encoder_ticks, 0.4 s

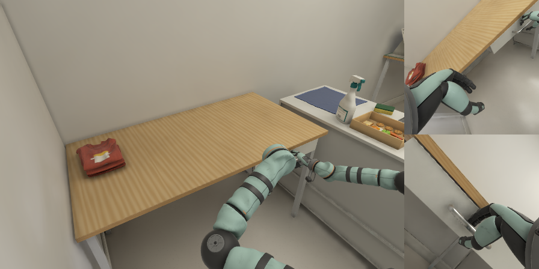R joints 58 48 -55 58 -42 -25 129, 768 -331 702, 67 0 -74, 74 0 67, 34, tips 13 17 105, 18 62 105, 4 65 104. L joints 87 48 -49 107 101 -118 112, 557 76 903, -17 -9 -98, -98 -1 17, 33, tips 13 -17 104, 18 -62 106, 4 -62 105. Torso joints 130. Base. Camera 137 527 1523, 74 -39 -55, -48 -87 -4
2713,2591,1423,2702,1571,1765,3516,34,13,17,105,18,62,105,4,65,104,3039,2589,1492,3265,3202,705,3323,33,13,-17,104,18,-62,106,4,-62,105,130,0,0,2048

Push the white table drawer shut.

2717,2602,1417,2716,1597,1763,3499,44,13,17,105,18,62,105,3,87,104,3037,2589,1492,3264,3201,706,3321,32,13,-17,105,18,-62,105,4,-62,105,130,0,0,2048
